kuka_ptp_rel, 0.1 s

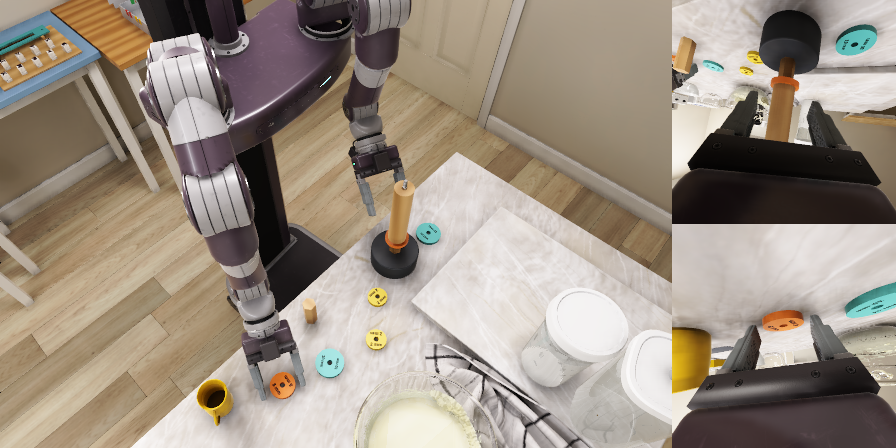R joints 32 65 44 81 0 -54 0, 426 -415 19, 60 -37 -71, 52 85 0, 70. L joints -30 39 51 110 0 -70 0, 380 0 144, 66 -39 -64, 51 86 0, 70. Torso joints 904. Base. Camera 696 -547 981, -37 43 -82, 78 63 -2

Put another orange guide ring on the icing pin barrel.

R: PTP_REL {A1 -0.02, A2 0.00, A3 -0.01, A4 0.00, A5 -0.01, A6 0.07, A7 0.03}
R: GRIP(30.0)
